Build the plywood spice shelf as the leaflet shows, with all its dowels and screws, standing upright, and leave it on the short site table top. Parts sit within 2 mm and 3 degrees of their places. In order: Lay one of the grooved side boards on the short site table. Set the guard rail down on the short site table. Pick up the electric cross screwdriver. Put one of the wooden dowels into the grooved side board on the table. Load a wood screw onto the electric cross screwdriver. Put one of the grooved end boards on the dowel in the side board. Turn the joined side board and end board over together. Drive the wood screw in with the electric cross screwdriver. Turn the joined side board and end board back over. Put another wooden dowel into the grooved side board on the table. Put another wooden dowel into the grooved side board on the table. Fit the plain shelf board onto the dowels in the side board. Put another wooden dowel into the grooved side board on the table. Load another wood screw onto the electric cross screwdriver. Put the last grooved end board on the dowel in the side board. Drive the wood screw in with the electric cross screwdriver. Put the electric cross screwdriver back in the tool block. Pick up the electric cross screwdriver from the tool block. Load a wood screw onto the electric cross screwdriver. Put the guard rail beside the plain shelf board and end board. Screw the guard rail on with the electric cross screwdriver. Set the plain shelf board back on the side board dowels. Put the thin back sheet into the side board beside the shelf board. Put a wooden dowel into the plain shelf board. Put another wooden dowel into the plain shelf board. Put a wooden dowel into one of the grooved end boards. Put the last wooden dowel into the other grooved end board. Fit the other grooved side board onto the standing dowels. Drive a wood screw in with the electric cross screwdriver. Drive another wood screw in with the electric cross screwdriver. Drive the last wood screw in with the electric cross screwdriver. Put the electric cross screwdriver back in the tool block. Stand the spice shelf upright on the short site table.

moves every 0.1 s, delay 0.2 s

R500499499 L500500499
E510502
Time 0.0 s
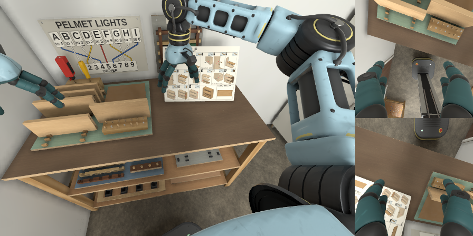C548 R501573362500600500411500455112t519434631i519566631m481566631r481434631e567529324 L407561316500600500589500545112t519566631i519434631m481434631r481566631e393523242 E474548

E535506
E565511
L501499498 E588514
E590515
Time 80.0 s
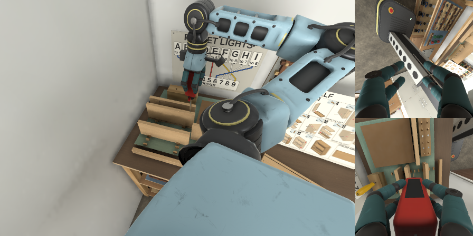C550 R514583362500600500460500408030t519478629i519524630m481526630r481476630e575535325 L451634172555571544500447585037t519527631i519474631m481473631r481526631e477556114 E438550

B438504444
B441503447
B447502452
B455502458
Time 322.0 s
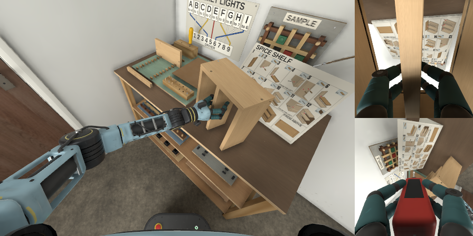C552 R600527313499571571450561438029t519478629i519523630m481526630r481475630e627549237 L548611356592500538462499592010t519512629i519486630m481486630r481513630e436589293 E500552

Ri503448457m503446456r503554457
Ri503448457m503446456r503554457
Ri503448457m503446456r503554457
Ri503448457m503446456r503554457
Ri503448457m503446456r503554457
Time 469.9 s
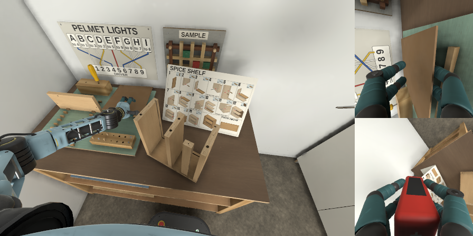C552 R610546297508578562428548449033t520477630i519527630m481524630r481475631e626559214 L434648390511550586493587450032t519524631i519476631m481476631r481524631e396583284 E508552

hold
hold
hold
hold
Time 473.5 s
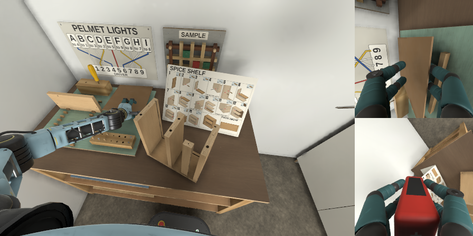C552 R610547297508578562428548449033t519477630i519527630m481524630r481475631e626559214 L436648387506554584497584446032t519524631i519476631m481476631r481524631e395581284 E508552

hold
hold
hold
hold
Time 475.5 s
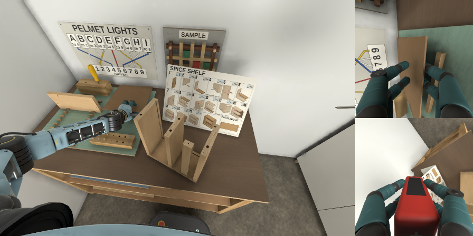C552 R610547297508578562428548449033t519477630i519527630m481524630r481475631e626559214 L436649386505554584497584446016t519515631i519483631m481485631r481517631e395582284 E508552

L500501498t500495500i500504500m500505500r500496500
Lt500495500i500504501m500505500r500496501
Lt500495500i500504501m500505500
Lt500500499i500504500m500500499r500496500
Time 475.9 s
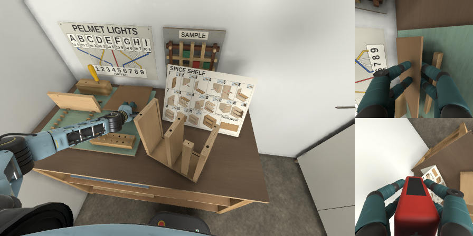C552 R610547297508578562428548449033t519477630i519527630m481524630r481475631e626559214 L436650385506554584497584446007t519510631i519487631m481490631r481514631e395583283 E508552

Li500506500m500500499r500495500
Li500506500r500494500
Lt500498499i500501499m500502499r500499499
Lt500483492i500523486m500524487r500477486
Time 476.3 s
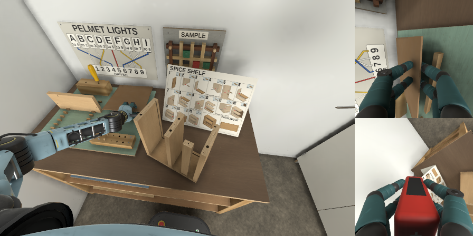C552 R610547297508578562428548449033t519477630i519527630m481524630r481475631e626559214 L436650385505554584496584446002t519510631i519491631m481491631r481510631e395583284 E508552

Lt500469480i500541464m500541466r500459465
L499499499t500463469i500547445m500547448r500453447
L499494499i500546448m500546450
L499488499t499464470i500545449m500545451r500454448
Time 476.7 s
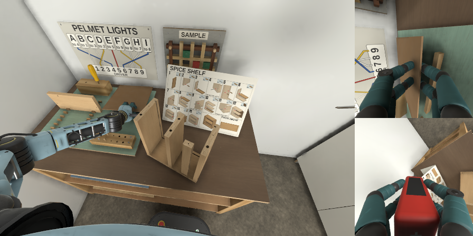C552 R610547297508578562428548449033t519477630i519527630m481524630r481475631e626559214 L436650386506554584497584446000t519508630i519494630m481494629r481507630e396583283 E508552

L499479499499500500500i500544451m500544452
L499472500
L500463501498500500500
L500458501496500500500
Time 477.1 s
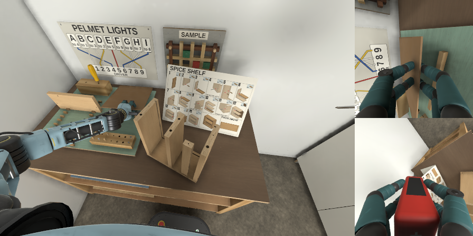C552 R610547297508578562428548449033t519477630i519527630m481524630r481475631e626559214 L436646385505554584496584446000t518507630i519495629m481495629r481507630e394581283 E508552

L499451500491500500500t500465472
L499446500486499501500
L499441499482499501500
L500439498479500501500e500465513
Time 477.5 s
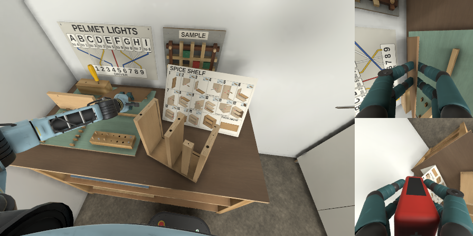C552 R610547297508578562428548449033t519477630i519527630m481524630r481475631e626559214 L436633386505558581496582442000t518506629i519495630m481494629r481506630e390573283 E508552

L500438497476500501500i500545450m500545451e506469517
L500438497474500502500e513471522
L500438496472500502500
L501438496472501502500i500546448m500546449r500456450
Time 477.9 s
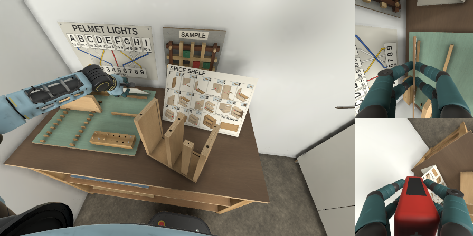C552 R610547297508578562428548450033t519477630i519527630m481524630r481475631e626559214 L435614385504575566496566425000t518506629i519494630m481494629r481506629e389562287 E508552

L501446495475501501500t500467474
L501457496480500501500
Rt500537479i499445456m499448459r499554455 L500473497488500501500
Ri499445456m499448459r499554455 Lt500468475i500546447m500546448r500456452
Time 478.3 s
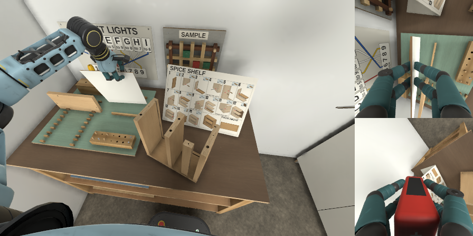C552 R610547297508578562428548450033t519477630i519527630m481524630r481475631e626559214 L435592383503593536494536407000t518505628i519494630m481494630r481505629e396553295 E508552

Ri499445456m499448459r499554455 L499495498
Ri499445456m499448459r499554455
Ri499445456m499448459r499554455
Ri499445456m499448459r499554455
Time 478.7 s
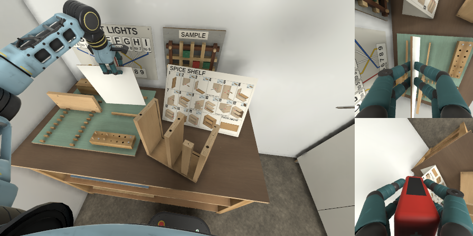C552 R610547297508578562428548449033t520477630i519527630m481524630r481475631e626559214 L436587383502596529494529405000t519505628i519494630m481494630r481505629e401550299 E508552

R499495498i499445456m499448459r499554455e500495501 L499495499e501495501
R499488498i499445456m499448459r499554455e500488501 L499488499e501488501
R499478498i499445456m499448459r499554455e500478501 L499479498t500468476i500546446m500546447e501479501
R499470498i499445456m499448459r499554455e501471501 L499471498e502473501
R499466498i499445456m499448459r499554455e502468503 L499466498e502472502
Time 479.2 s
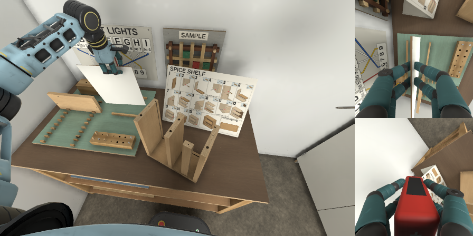C552 R610547297508578562428548449033t520477630i519527630m481523630r481475631e626560214 L435587383502596529494529405000t519505628i519494630m481494630r481505629e401550299 E508552

R499471498i499445456m499448459r499554455e501473503 L499472498e502476502
R499473499i499445456m499448459r499554455e501474502 L499473499e502476502
R499474499i499445456m499448459r499554455e500475501 L500475499e502475501
R499473498i499445456m499448459r499554455e500473500 L500472499e502473501
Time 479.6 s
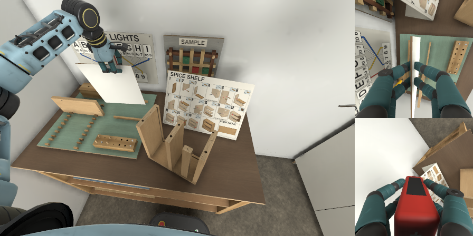C552 R610545297508578562428548449033t520477630i519527630m481523630r481475631e626558215 L435585383502596529494529405000t519505628i519494630m481494630r481505629e401549299 E508552

R499475498i499445456m499448459r499554455e500474499 L499475498e501474501
R499480498i499445456m499448459r499554455e499479498 L499481498e501478500
R499489498e499487499 Lt500469477m500546446e501486500
hold
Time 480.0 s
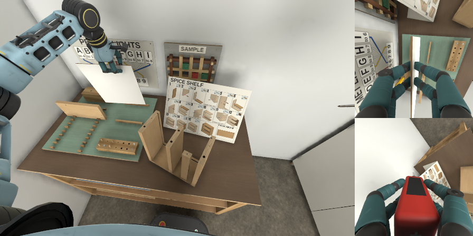C552 R610545297508578562428548449033t520477630i519527630m481523630r481475631e626557214 L436586383502596529494529405000t519505628i519494630m481494630r481505629e401549299 E508552

hold
L499498499
hold
hold
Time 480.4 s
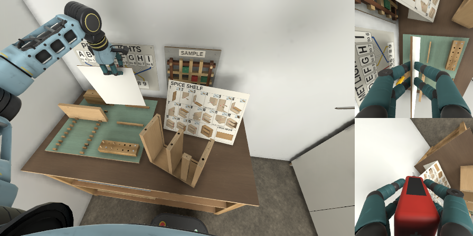C552 R610547297508578562428548449033t520477630i519527630m481523630r481475631e626560214 L436588383502596529494529405000t519505628i519494630m481494630r481505629e401551299 E508552

hold
R499495498 L499499498i500546445m500546445r500456453
R499491498e501492500 Le500495501
R499486498e500486500 Le500492500
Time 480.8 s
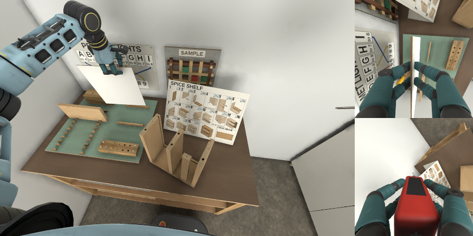C552 R610547297508578562428548449033t520477630i519527630m481523630r481475631e626560214 L435588383502596529494529405000t519505628i519494630m481494630r481505629e401551299 E508552

R499482498e500481500 Le500489500
R499478498e500478500 Le500487500
R499476498e500476501 Le500486499
R499475498e500475501 Lt500469478i500546444m500546444e500484499
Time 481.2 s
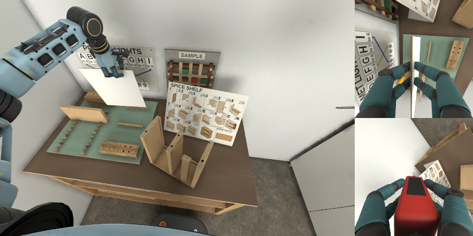C552 R610547297508578562428548449033t520477630i519527630m481523630r481475631e626560214 L435591383502596529494529405000t519505628i519494630m481494630r481505629e401552299 E508552

R499476498e500476500 Le500484500
R499478498e501477500 Le501486499
R499480498e501480501 Le500488500
R499483498e501484501 Le501490500
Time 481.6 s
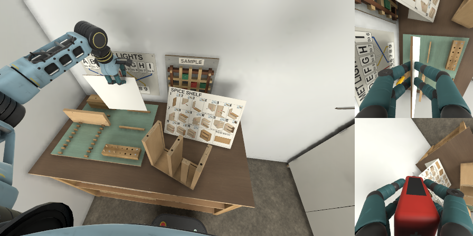C552 R610547297508578562428548449033t520477630i519527630m481523630r481475631e626561214 L435601383502596529494529405000t519505628i519494630m481494630r481505629e400556298 E508552

R499488498e501490501 L499497498
hold
L500499498
hold
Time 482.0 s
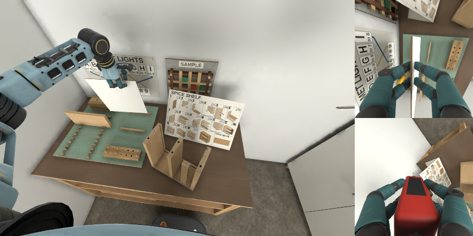C552 R610546296508578562428548449033t520477630i519527630m481523630r481475631e626560214 L435605383502596529494529405000t519505628i519494630m481494630r481505629e400556298 E508552

Lt500470479
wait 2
L498494495500506502500
L498489492499512503500
L498482487499521505500
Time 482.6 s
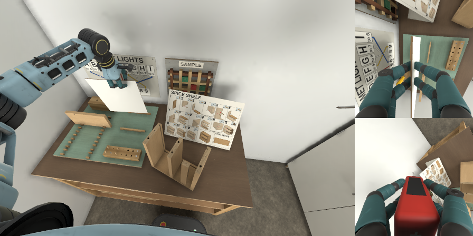C552 R610546296508578562428548449033t520477630i519527630m481523630r481475631e626559214 L436605383502596529494529405000t519505628i519494630m481494630r481505629e400556298 E508552

L498477484498528507500
L497474481498532508500i500546443m500546443r499456454
L498473480498533508500
L498473480498534508500e494487496
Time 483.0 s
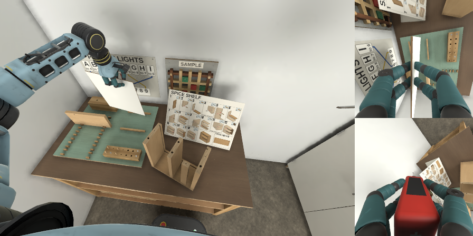C552 R610546296508578562428548449033t520477630i519527630m481523630r481475631e626559214 L435600380503596527473527408000t519505628i519494630m481494630r481505629e398555296 E508552

L498472481498534508500
L499473482498534508500
L500473482498534508500
L501473483498534508500t500470480m500546442
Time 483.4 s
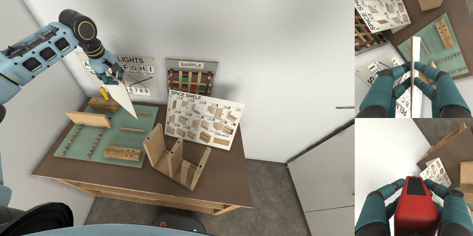C552 R610547297508578562428548449033t520477630i519527630m481523630r481475631e626559214 L435590372504597523432520429000t519505628i519494630m481494630r481505629e395552294 E508552

L502473484498534507500
L503473485498534507500
L505474486498534506500
L506474487498535506500
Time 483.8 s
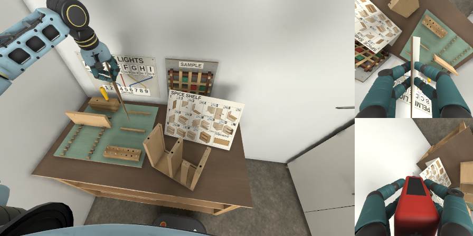C552 R610547297508578562428548449033t520477630i519527630m481523630r481475631e626559214 L435583368504598520411513457000t519506629i519494630m481494630r481505629e394549293 E508552

L507474488498535506500
L508474488498534505500e507488505
L509475489499534505500
L511476489499534504500
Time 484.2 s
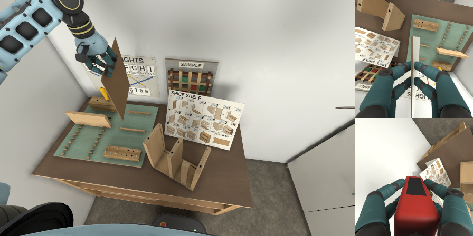C552 R610547297508578562428548449033t520477630i519527630m481523630r481475631e626559214 L438573363505599515400504502000t519506629i519494630m481494630r481505629e395546294 E508552

L512476489498534504500
L514477489498534504500e511487506
L517479488498534503500e512484507
L520482487499535503500e510483504
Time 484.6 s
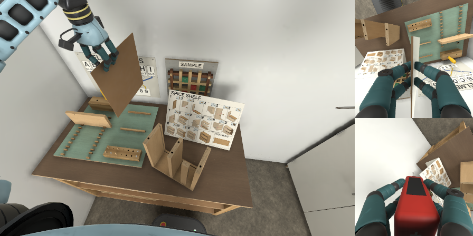C552 R610547297508578562428548449033t520477630i519527630m481523630r481475631e626559214 L442565360505599510409500542000t519506629i519494630m481494630r481505629e398542296 E508552

L523484486499535502500t501471481i500546442m500546441r499456455e511481504
L527486485499534502500e512480503
L530488483499534502500e513483504
L534490482498534501500e516485506
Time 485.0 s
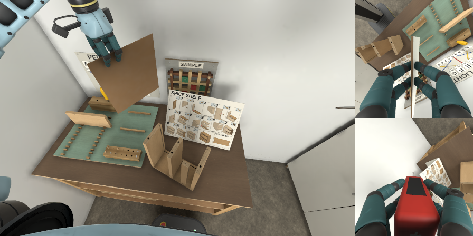C552 R610547297508578562428548449033t520477630i519527630m481523630r481475631e626559214 L448560356505600507430498572000t519506629i519494630m481494630r481505629e401537298 E508552

L538493481498534501500e518484506
L542495480498534500500e521486508
L544497479499535500500
L546498478498535499500
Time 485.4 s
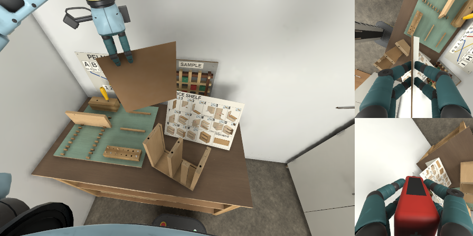C552 R610547297508578562428548450033t520477630i519527630m481523630r481475631e626559214 L462556350504600502470499595000t519506629i519494630m481494630r481505629e407531300 E508552

L547499478498535499500e528493511
L548500478498534499500e529489508
L546501478498533499500e531490508
L541505480498530499500e528497508
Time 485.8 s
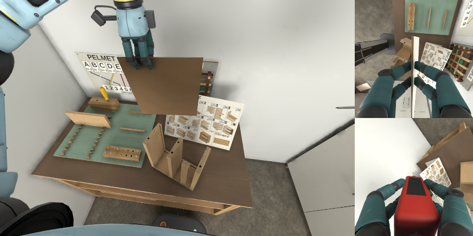C552 R610547297508578562428548450033t520477630i519527630m481523630r481475631e626559214 L478556343504600498512501599000t519506629i519494630m481494630r481505629e415528303 E508552

L534511483499525499500e523503508
L520516489499516499500
L508516494
R497498499 L500511497t500471481i500546441m500546440
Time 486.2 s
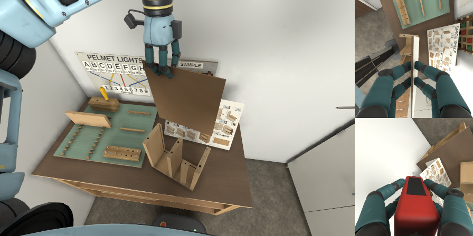C552 R609547297508578562428548450033t520477630i519527630m481523630r481475631e625559214 L492558337503600495545503589000t519506629i519494630m481494630r481505629e424525306 E508552

hold
hold
hold
hold
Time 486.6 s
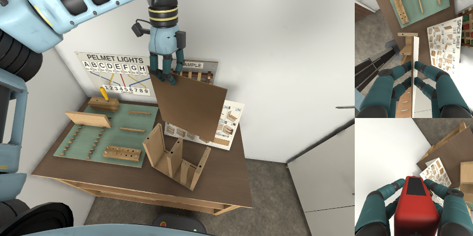C552 R609546297508578562428548449033t520477630i519527630m481523630r481475631e626559214 L494562336503600494548504588000t519506629i519494630m481494630r481505629e426527307 E508552

L499499499
L498500499
L498504498499500500500
L497508497498500501500
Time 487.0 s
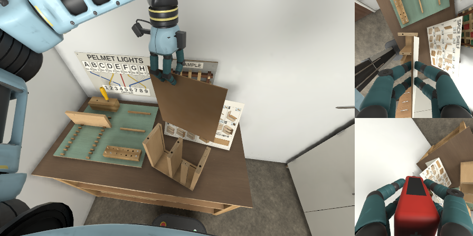C552 R609547297508578562428548449033t520477630i519527630m481523630r481475631e625559214 L494562336503600494548504588000t519506629i519494630m481494630r481505629e425527307 E508552

L498511496497500502500
L498511496497500502500
L499507496497500502500
L498503497t500471482m500545439r499456456
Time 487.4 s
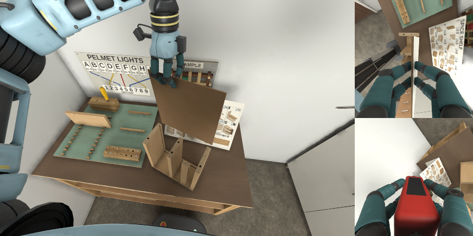C552 R609547297508578562428548449033t520477630i519527630m481523630r481475631e626559214 L494565336501600492548507587000t519506629i519494630m481494630r481505629e426529307 E508552

hold
hold
hold
hold
hold
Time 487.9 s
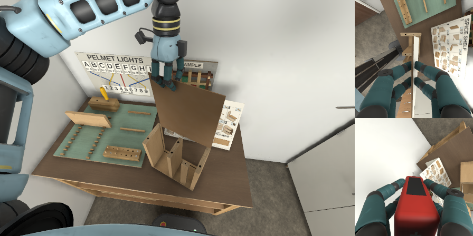C552 R609547297508578562428548449033t520477630i519527630m481523630r481475631e625559214 L494567335499599490548509587000t519506629i519494630m481494630r481505629e426530308 E508552

L498499499
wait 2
L497502499
L497505499
L498507499
L498508498
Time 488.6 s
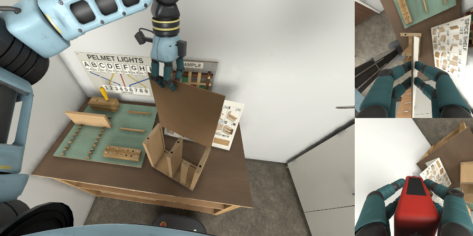C552 R609547297508578562428548449033t520477630i519527630m481523630r481475631e626559214 L493567335499599490548509587000t519506629i519494630m481494630r481505629e426530308 E508552

L498505498501500500500t500471481i500545440m500545438
hold
hold
hold
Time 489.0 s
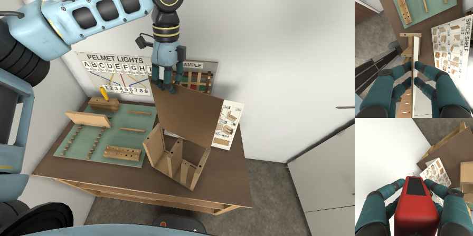C552 R609547297508578562428548449033t520477630i519527630m481523630r481475631e626559214 L493570335499599490548509587000t519506629i519494630m481494630r481505629e426531308 E508552

L498500500
L498500501
L498500502
L498500502
L497500500
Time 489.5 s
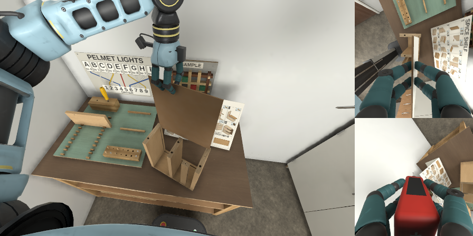C552 R609547297508578562428548449033t520477630i519527630m481523630r481475631e626559214 L493570336499600491548509587000t519506629i519494630m481494630r481505629e426531308 E508552

L496499498
L496499497
L496499497
L497499498
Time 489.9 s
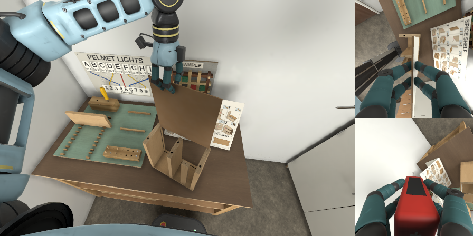C552 R609547297508578562428548449033t520477630i519527630m481523630r481475631e626559214 L493570336499600491548509587000t519506629i519494630m481494630r481505629e425531308 E508552

L498499500
L499499501
L499499501
L498499500
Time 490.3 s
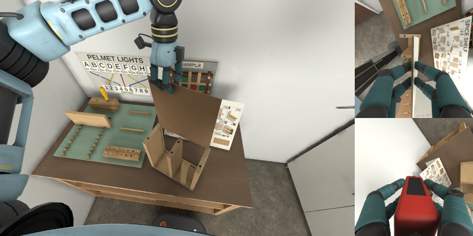C552 R609547297508578562428548449033t520477630i519527630m481523630r481475631e626559214 L492570336499600491548509587000t519506629i519494630m481494630r481505629e425531308 E508552

L497499498
L496499497
L496499496
L496499498e499497499
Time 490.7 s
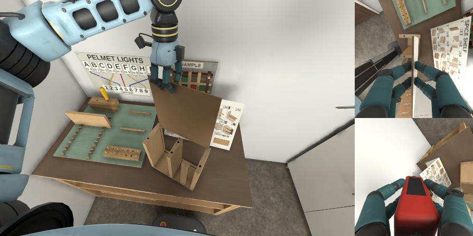C552 R609547297508578562428548449033t520477630i519527630m481523630r481475631e625559214 L492570337499600491548509587000t519506629i519494630m481494630r481505629e425531308 E508552

L498499500
L498499501
L499499501
L497499500
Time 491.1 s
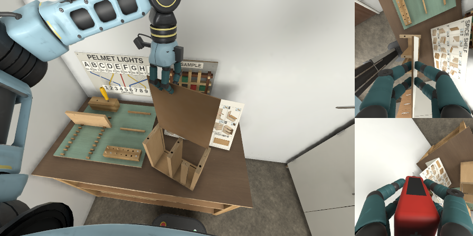C552 R609547297508578562428548449033t520477630i519527630m481523630r481475631e626559214 L492570336499600491548509587000t519506629i519494630m481494630r481506629e425531308 E508552

L496499499i500545439m500545437
L495499499
L495499500
hold
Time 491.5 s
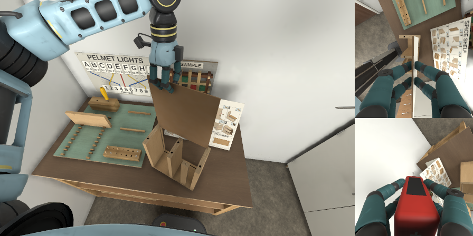C552 R609547297508578562428548449033t520477630i519527630m481523630r481475631e625559214 L492570337499600491548509587000t519506629i519494630m481494630r481506629e425531308 E508552

hold
L497499499
hold
hold
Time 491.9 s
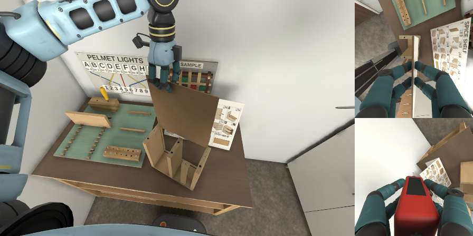C552 R609547297508578562428548449033t520477630i519527630m481523630r481475631e626559214 L491570337499600491548509587000t519506629i519494630m481494630r481506629e424531308 E508552

L498499498
hold
L499499498
L499500497501501501500
L500500497501502502500r499456457
L500501496502503503500
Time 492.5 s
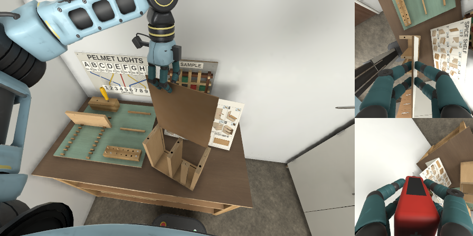C552 R609547297508578562428548449033t520477630i519527630m481523630r481475631e626559214 L491570337500600491548509587000t519506629i519494630m481494630r481506629e424531308 E508552

L500500497501502503500
L500500498501499502500
L499500500501497501500
L499500501501495501500
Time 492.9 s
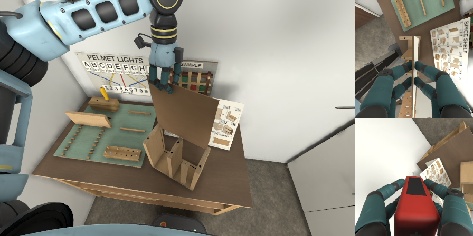C552 R609547297508578562428548449033t520477630i519527630m481523630r481475631e625559214 L491571337497600492550509586000t519506629i519494630m481494629r481506629e425531308 E508552

L499499500
L499499498500500501500
L498499497501503501500
L497499496501505501500
